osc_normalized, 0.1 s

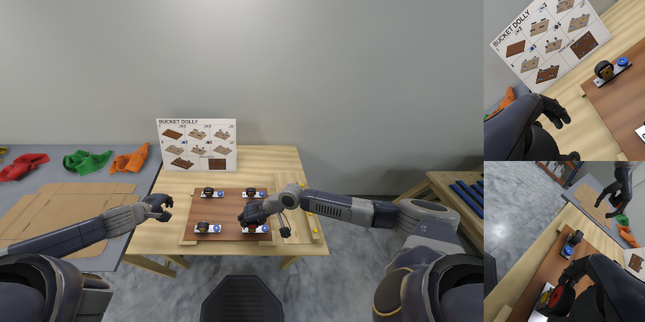R 353 -42 89, 1 0 -100, 0 100 0, 44, tips 15 16 124, 24 76 125, 6 76 125, -10 43 55, -22 42 50. L 381 302 138, 0 0 -100, -100 0 0, 42, tips 15 -18 124, 24 -75 125, 6 -76 125, -10 -40 66, -21 -40 59. Base. Head 0 49. Camera 111 1 757, 66 0 -75, 0 -100 0

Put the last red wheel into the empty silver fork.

[0.000, 0.001, -0.033, 0.000, 0.000, 0.000, 0.37, 0.000, 0.000, 0.000, 0.000, 0.000, 0.000, 0.000, 0.000, 0.000, 0.000, 0.000, 0.000, 0.000, 0.000, 0.000, 0.000, 0.000, 0.000, 0.000, 0.000, 0.000, 0.12, 0.000, 0.000, 0.000, 0.000, 0.000, 0.000, 0.000, 0.000, 0.000, 0.000, 0.000, 0.000, 0.000, 0.000, 0.000, 0.000, 0.000, 0.000, 0.000, 0.000]
